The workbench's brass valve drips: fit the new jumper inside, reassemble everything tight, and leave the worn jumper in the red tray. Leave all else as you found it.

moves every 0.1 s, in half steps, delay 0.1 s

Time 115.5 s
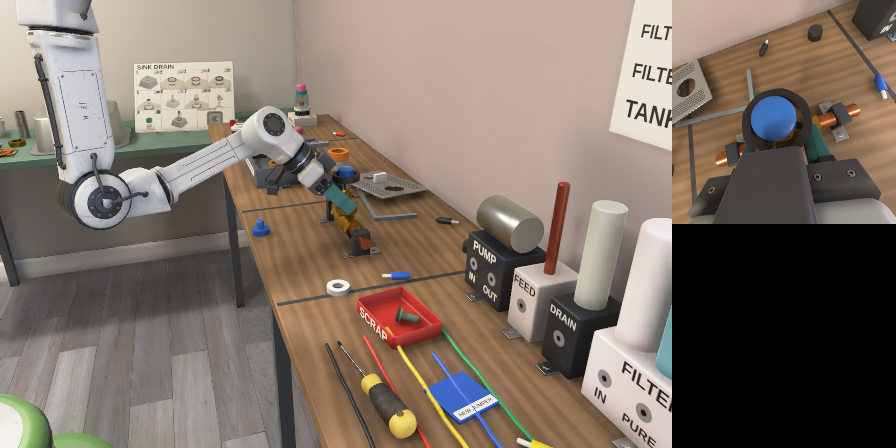C525 R507609505570571501503500400046e398583457

R497500492500584500500
R497500492500586500500
R495500495500582498500
R495500495500574498500e545476595
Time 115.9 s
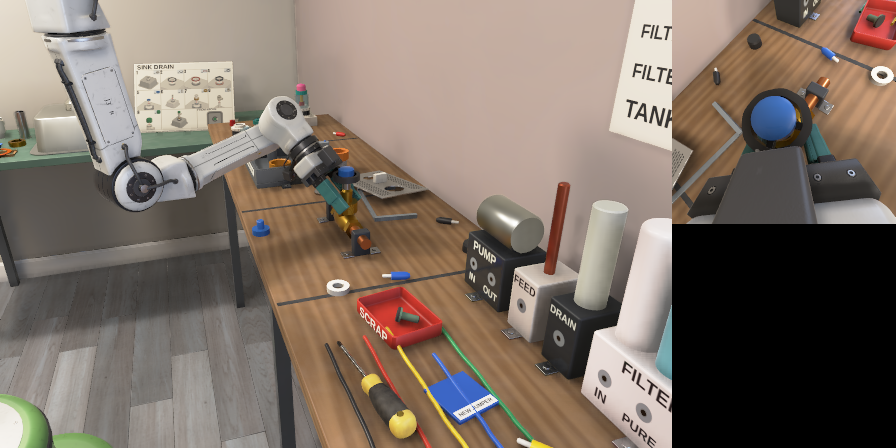C525 R506609504561571465451499413046e407583477

R496500497500560500500
R496500499500542500500
R498500498500526498500
hold
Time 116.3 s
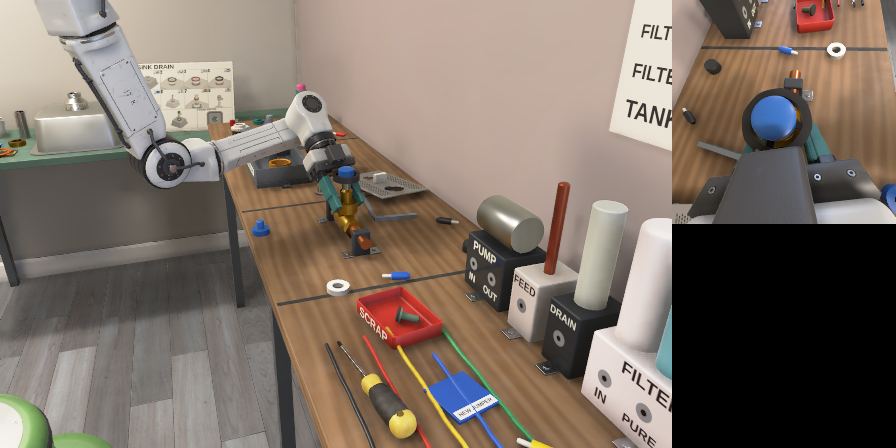C525 R505609503537571440415499448046e415578493

hold
R498500500500510500500
R498500498500516500500
R498500498500520498500
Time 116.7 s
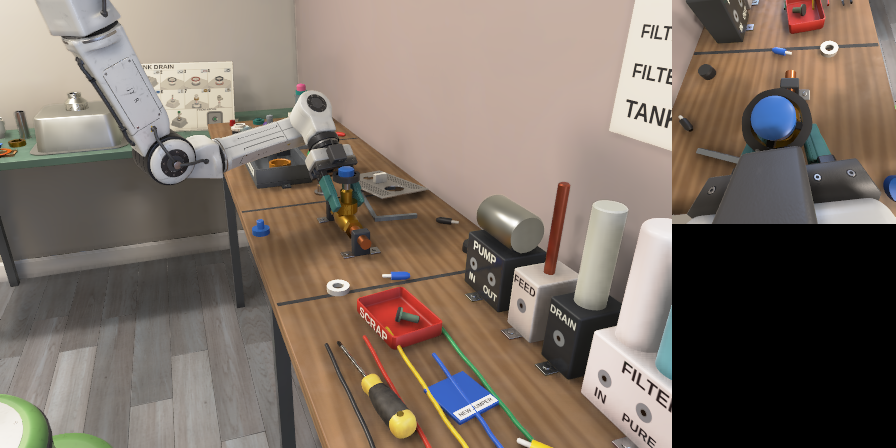C525 R505609503534571438412499452046e416577495

R498500498500520498500
R498500498500522498500
R498500500500522498500
R498500500500522498500
